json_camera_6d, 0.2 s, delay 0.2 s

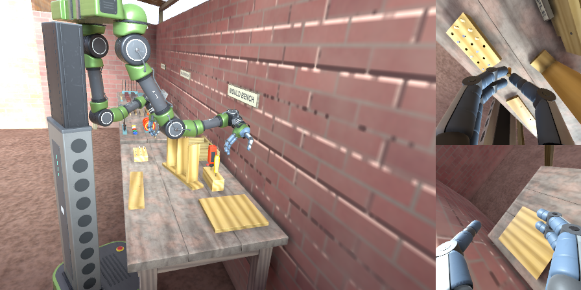R 95 20 1309, -19 79 -59, -87 14 47, 94, tips 0 -56 145, 12 55 147, -12 55 147. L -425 -76 1851, -13 93 33, 92 24 -31, 1, tips 0 10 146, 12 -9 147, -12 -8 147. Base. Camera 745, 8 -95 -31
{"right": {"position": [0.095, 0.020, 1.309], "rotation": [-0.449, -0.603, -0.660, -0.872, 0.136, 0.470], "gripper": 0.094, "thumb": [0.000, -0.056, 0.145], "index": [0.012, 0.055, 0.147], "middle": [-0.012, 0.055, 0.147]}, "left": {"position": [-0.425, -0.076, 1.851], "rotation": [0.370, -0.264, 0.891, 0.920, 0.238, -0.311], "gripper": 0.001, "thumb": [0.000, 0.010, 0.146], "index": [0.012, -0.009, 0.147], "middle": [-0.012, -0.008, 0.147]}, "base": [0.000, 0.000, 0.000]}

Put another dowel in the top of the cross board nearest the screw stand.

{"right": {"position": [0.095, 0.021, 1.309], "rotation": [-0.449, -0.603, -0.660, -0.872, 0.135, 0.470], "gripper": 0.094, "thumb": [0.000, -0.057, 0.146], "index": [0.012, 0.055, 0.147], "middle": [-0.012, 0.055, 0.147]}, "left": {"position": [-0.343, -0.120, 1.788], "rotation": [0.401, -0.257, 0.879, 0.909, 0.231, -0.347], "gripper": 0.000, "thumb": [0.000, 0.008, 0.145], "index": [0.012, -0.006, 0.146], "middle": [-0.012, -0.009, 0.146]}, "base": [0.000, 0.000, 0.000]}
